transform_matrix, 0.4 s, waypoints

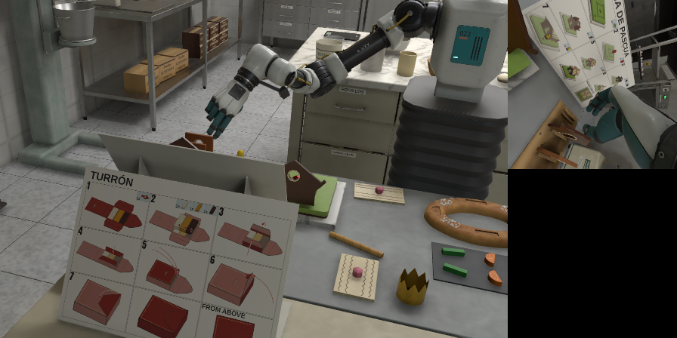R 523 -590 183, 6 -51 -86, 99 11 0, 24, tips 15 27 125, 24 67 125, 6 66 125, -10 40 66, -22 40 59. Base. Camera 1674 -39 730, -83 -31 -46, -38 92 5
matrix: -0.094 0.994 0.061 0.523 0.854 0.112 -0.508 -0.590 -0.512 0.004 -0.859 0.183; gripper: 0.024; thumb: 0.015 0.027 0.125; index: 0.024 0.067 0.125; middle: 0.006 0.066 0.125; ring: -0.010 0.040 0.066; little: -0.022 0.040 0.059
base: 0.000 0.000 0.000

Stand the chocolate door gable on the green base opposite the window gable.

matrix: -0.093 0.994 0.058 0.520 0.878 0.109 -0.466 -0.655 -0.469 0.007 -0.883 0.142
